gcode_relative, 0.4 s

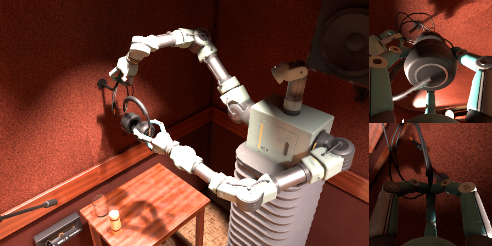R 370 -683 689, 17 -59 -79, 20 -76 61, 3, tips 0 -11 133, 7 5 133, -7 5 134. L 421 -444 551, 5 -100 5, -1 -5 -100, 81, tips 0 49 146, 42 -24 146, -42 -24 146. Camera 1081 485 1333, -58 -60 -55, -72 70 0

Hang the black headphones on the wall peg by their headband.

T1 G91 G1 X2.2 Y-39.7 Z-3.6 A0.1 B-0.2 C-0.9 S0.0
T2 G91 G1 X-0.3 Y-0.1 Z0.2 A0.0 B0.0 C0.0 S65.8
